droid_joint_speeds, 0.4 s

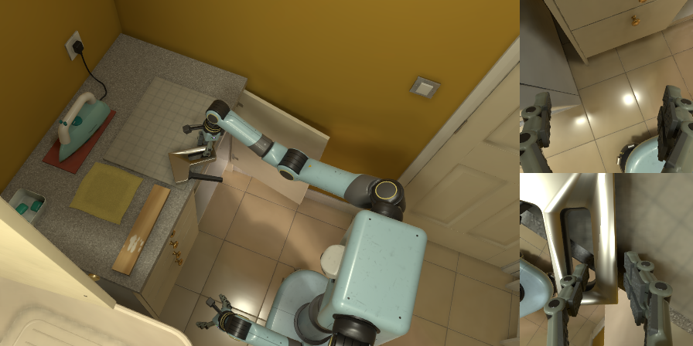R joints 67 11 45 15 -100 137, 697 -323 948, 19 14 -97, 60 -80 0, 40. L joints -6 -1 112 10 -70 156, 448 196 721, 54 -18 -82, -38 -92 -5, 104. Torso joints 414. Camera 315 438 2403, 9 -45 -89, -93 -35 9

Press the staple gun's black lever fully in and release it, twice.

[-0.08, 0.03, 0.12, 0.04, -0.04, 0.00, 0.62, 0.00, 0.00, 0.00, 0.00, 0.00, 0.00, 0.00, 0.000]
